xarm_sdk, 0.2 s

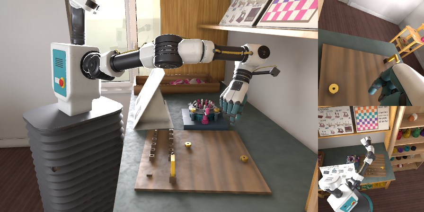R 271 -678 142, 1 1 -100, -99 -14 -2, 22, tips 15 21 124, 15 72 125, 6 44 75, -10 40 66, -21 39 60. Base. Camera -451 -1039 477, 65 68 -34, 72 -69 -2
arm.set_servo_cartesian([270.9, -677.9, 142.1, -179.1, 0.3, -82.0])
arm.set_gripper_position(193)
arm.move_thumb(14.6, 21.3, 124.0)
arm.move_index(15.3, 72.5, 124.8)
arm.move_middle(6.3, 43.5, 74.6)
arm.move_ring(-9.8, 40.5, 66.2)
arm.move_little(-21.0, 38.7, 59.9)
base.move(0.0, 0.0, 0.0)

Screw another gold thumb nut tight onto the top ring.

arm.set_servo_cartesian([248.8, -729.4, 123.0, -179.7, 0.0, -78.1])
arm.set_gripper_position(192)
arm.move_thumb(15.1, 21.6, 124.0)
arm.move_middle(6.3, 43.5, 74.7)
arm.move_ring(-9.9, 40.3, 65.5)
arm.move_little(-21.2, 39.2, 59.5)
base.move(-0.1, 0.0, 0.0)
